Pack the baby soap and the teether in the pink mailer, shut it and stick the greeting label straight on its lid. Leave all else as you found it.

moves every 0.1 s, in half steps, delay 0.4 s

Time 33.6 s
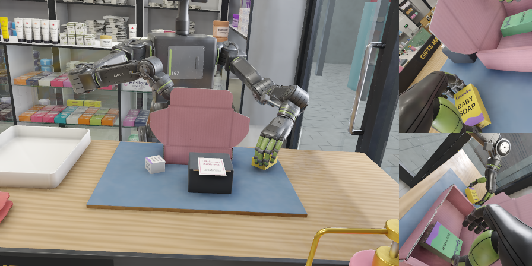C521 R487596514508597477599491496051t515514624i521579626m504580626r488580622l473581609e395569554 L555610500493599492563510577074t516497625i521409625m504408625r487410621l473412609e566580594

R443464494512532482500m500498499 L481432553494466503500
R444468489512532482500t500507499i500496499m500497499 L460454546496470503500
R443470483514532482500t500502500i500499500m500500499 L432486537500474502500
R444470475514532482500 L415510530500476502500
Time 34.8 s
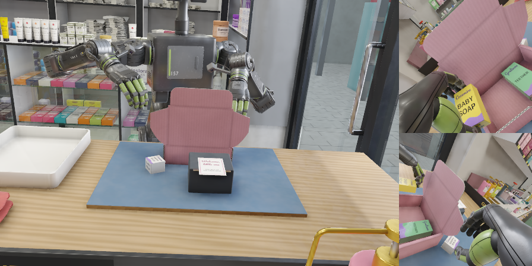C521 R451575505537592489557468424028t515526624i521568625m504568625r488569622l473571609e364562577 L520592518499599486508514599073t515497625i521409625m504408625r487410621l473412609e564590598

R472480484514532484500
R472480484514532484500
R472482484514532482500
R472484484516532482500
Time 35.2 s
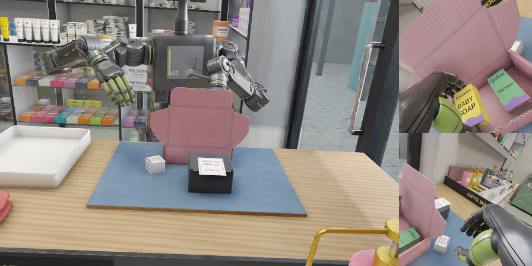C521 R444572501546588490534472410028t515526624i521568625m504568625r488569622l473571609e362560579 L511596517500600490498510599073t515497625i521409625m504408625r487410621l473412609e559588594

R474484485516530482500
R476482487514530482500
R476482487514532484500
R476482487516532484500
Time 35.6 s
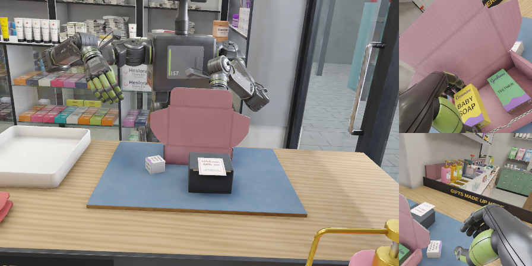C521 R438569497554583488511479403028t515526624i521568625m504568625r488569622l473571609e361559580 L511596517500600490498510599073t515497625i521409625m504408625r487410621l473412609e559588594

R476484487516530482500
R478486489512528484500
R489490495507518491500
R498494500
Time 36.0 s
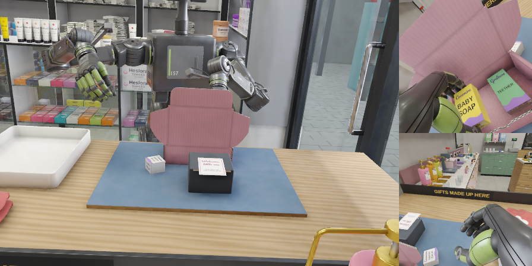C521 R433565493561578484486490401028t515526624i521568625m504568625r488569622l473571609e361559581 L511596517500600490498510599073t515497625i521409625m504408625r487410621l473412609e559588594

hold
hold
Lt501485500
hold
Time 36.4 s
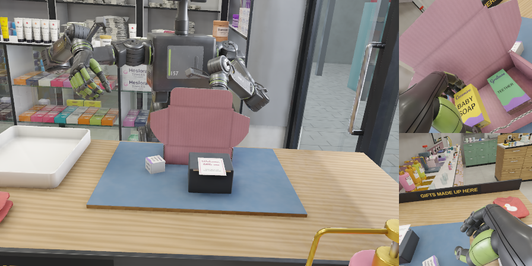C521 R429563490565573479469500405028t515526624i521568625m504568625r488569622l473571609e361559580 L511596517500600490498510600073t515497625i521409625m504408625r487410621l473412609e559588594

R503496506 L502498502
hold
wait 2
L503516494
L504534485
